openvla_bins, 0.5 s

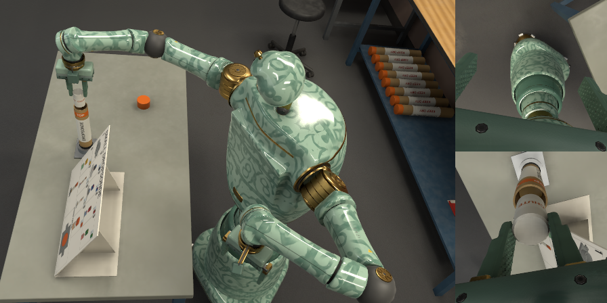R -508 -202 1528, -15 64 75, 99 6 14, 36. L 39 300 1185, -14 64 75, -78 -55 32, 110. Base. Camera 1409, 15 -64 -76

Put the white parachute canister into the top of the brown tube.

122 150 156 128 128 128 72 128 128 128 128 128 128 255 128 128 128
